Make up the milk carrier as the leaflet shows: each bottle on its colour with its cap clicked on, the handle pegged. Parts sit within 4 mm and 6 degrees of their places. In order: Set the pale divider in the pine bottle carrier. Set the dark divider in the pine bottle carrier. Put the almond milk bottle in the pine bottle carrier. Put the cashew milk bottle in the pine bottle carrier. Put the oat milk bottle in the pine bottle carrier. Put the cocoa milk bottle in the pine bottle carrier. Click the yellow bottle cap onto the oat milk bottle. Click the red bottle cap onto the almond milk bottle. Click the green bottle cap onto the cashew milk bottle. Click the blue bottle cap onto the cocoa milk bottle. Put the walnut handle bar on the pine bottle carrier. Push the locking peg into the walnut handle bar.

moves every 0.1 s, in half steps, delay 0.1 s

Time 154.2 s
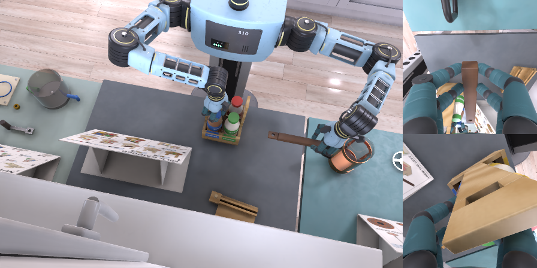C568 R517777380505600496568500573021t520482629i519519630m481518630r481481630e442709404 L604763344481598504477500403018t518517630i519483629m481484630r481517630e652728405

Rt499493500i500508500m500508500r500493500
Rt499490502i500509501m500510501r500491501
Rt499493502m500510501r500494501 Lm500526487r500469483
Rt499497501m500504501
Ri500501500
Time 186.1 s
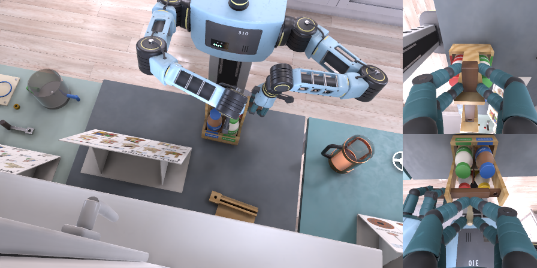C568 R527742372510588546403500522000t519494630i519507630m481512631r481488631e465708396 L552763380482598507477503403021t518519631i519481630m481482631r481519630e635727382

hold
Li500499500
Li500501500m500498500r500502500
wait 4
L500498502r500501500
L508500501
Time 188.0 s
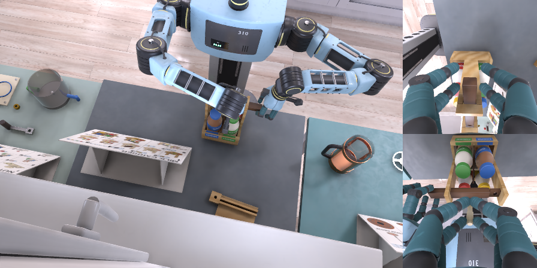C568 R527742372510588546403500523000t519494630i519507630m481512631r481488631e465708396 L559765378482598508477503403030t518523631i519477631m481476631r481523631e642728389

Lt500496500i500504500r500496500
Lt500496500i500503500m500504500r500496500
Lt500495499i500508498m500508498r500492498
Lt500498500i500502500m500502500r500498500
Lt500495498i500508497m500508497r500491497
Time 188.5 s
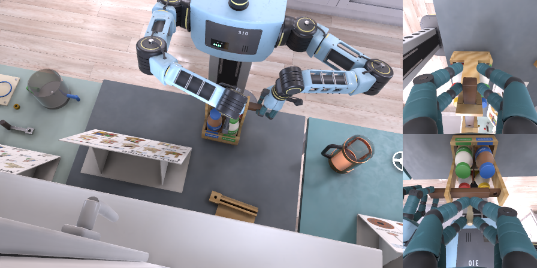C568 R527742372510588546403500522000t519494630i519507630m481512631r481488631e465708396 L559765378482598507477503403017t518517630i519484630m481481630r481518631e642728389

Lt500490496i500515494m500517493r500482493
Lt500490496i500516493m500519492r500480492
Lt500505502i500493503m500501501r500500501
hold
Lm500501501
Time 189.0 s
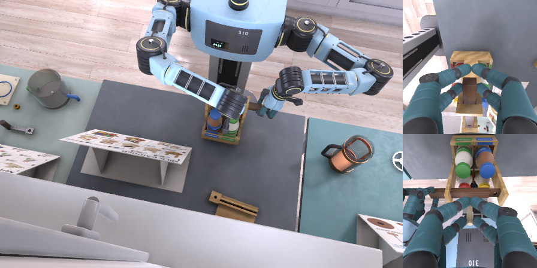C568 R527742372510588546403500522000t519494630i519507630m481512631r481488631e465708396 L559765378482598507477503403005t518512629i519491628m481481631r481518631e642728389

hold
L496500504
L491500505m500503500
L485500504r500498499
L483500506r500497499
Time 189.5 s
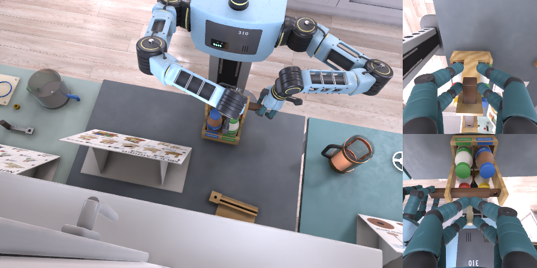C568 R527742372510588546403500522000t519494630i519507630m481512631r481488631e465708396 L558765379482598507477503403018t518517631i519483631m481481632r481519632e641728388

L483500506
L483498506m500503499
L485498506r500497499
L483498506
L485500506r500496499
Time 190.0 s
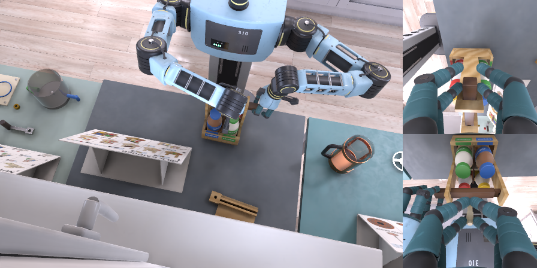C568 R527742372510588546403500522000t519494630i519507630m481512631r481488631e465708396 L555765379482598507477503403018t518517631i519483631m481481632r481519631e639728386

L483500506m500504498
L483500506
L483498506r500496499
L487498505
hold
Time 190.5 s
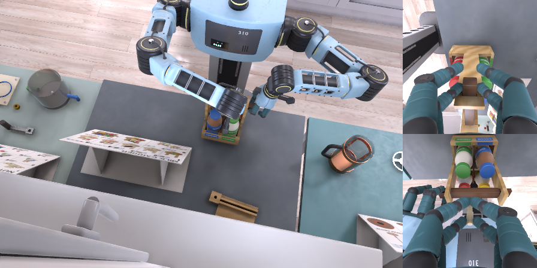C568 R527742372510588546403500522000t519494630i519507630m481512631r481488631e465708396 L552765380482598507477503403018t518517631i519483631m481482631r481519631e636727383

Lr500495498
Lm500505498
hold
Lr500495499
Lt500507500i500493500m500498499r500502499
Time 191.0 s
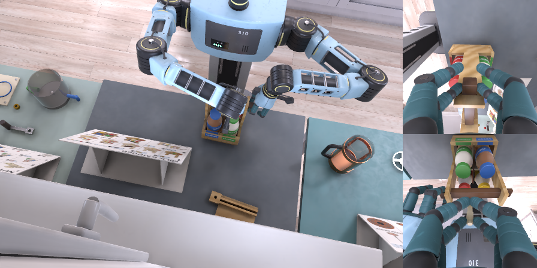C568 R527742372510588546403500522000t519494630i519507630m481512631r481488631e465708396 L552765380482598507477503403018t518517631i519483631m481482631r481518631e636727383

R493500507500506500500 Lt500510500i500490500m500494499r500506499
R487500511498514500500 Lm500492499r500508499
R478500516498526500500 Lm500493500r500507500
R471500521496534500500 Lm500496501r500504501
R467500524496542500500 L498498504498498498500
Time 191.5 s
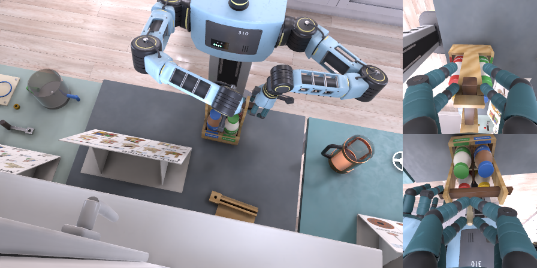C568 R525743373516589543406500534000t519494630i519507630m481512631r481488631e458708397 L552765380482598508477503403038t518527631i519473631m481474630r481526630e636727383

R463500526496546502500
R463500526498548502500
R463500526498548502500 L498496502500500500500
R463502526498546500500 L498484502
R463502526498546502500 L500466502
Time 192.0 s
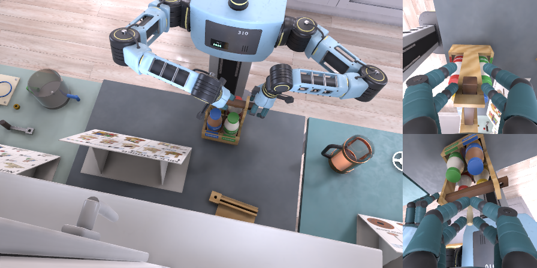C568 R518743378528590533423501564000t519494630i519507630m481512631r481488631e441707405 L552764380482598507477503403038t518527631i519473631m481473631r481527631e636727383

R463502526498546502500 L504438502
R463500528498546502500 L514420500
R465500526498546502500 L543424491
R465500526498546504500e450490555 L576442484
R467502526498546504500 L599464481
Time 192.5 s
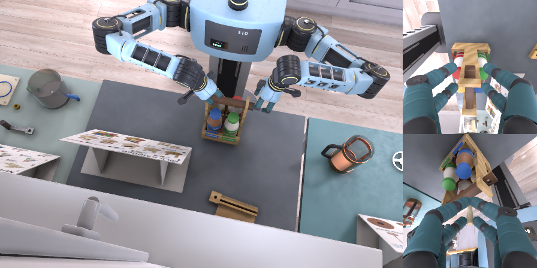C568 R510743383536591520449501586000t519494630i519507630m481512631r481488631e429706415 L557750378482598507477502403038t518527631i519473631m481473631r481527631e638723386

R467502526498546504500 L605478480
R467502526500548504500 L593488482
R465502526500548504500 L574494484
R463502526500546504500 L554496488
R463504526500546504500 L537496492
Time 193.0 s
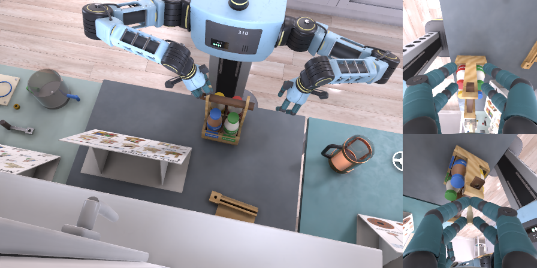C568 R503744388538592505481502598000t519494630i519507630m481512631r481488631e420705428 L576747374481598507477503403038t518527631i519473631m481473631r481527631e649725399

R465506526500546504500 L523498496
R467510526500546504500
R471514523500544504500
R478518520500540504500
R494524513502530504500e494496517
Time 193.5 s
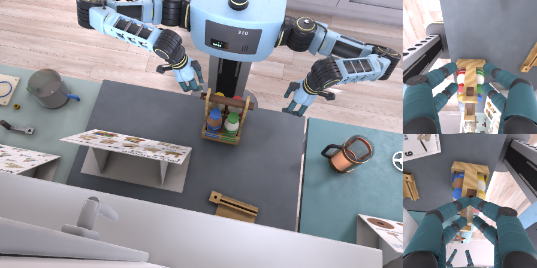C568 R496747392536593492514503599000t519494630i519507630m481512631r481488631e414707438 L579747374482598507477503403038t518527631i519473631m481473631r481527631e650726401

R513530506502518502500
R524528501
R526524499500504500500
R518514498
R508506501 L500498504
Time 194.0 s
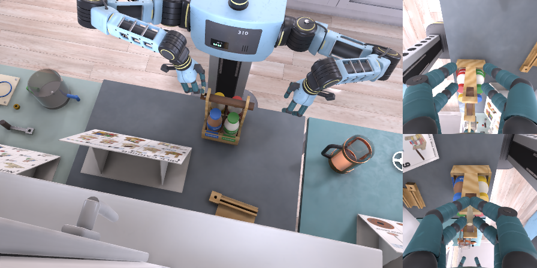C568 R500752392534594490523502597000t519494630i519507630m481512631r481488631e415706437 L579747374482598507477503403038t518527631i519473631m481473631r481527631e650726401

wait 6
L500500502
hold
hold
R502500502500500502500
R506504503502500504500
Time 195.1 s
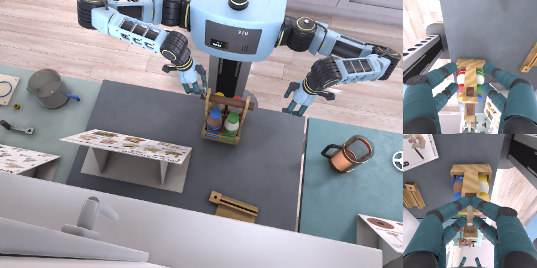C568 R500752392534594490523502597000t519494630i519507630m481512631r481488631e416706436 L579747374482598507477503403038t518527631i519473631m481473631r481527631e650726401

R506508503
R504510502
R502512502500500502500
R500514504
R500514504
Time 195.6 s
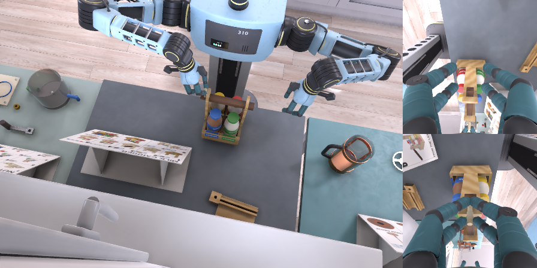C568 R501754392532594490523502597000t519494630i519507630m481512631r481488631e417705434 L579747374482598507477503403038t518527631i519473631m481473631r481527631e650726401

R500514504
R500514502
R500514502
R500514502
R500514502
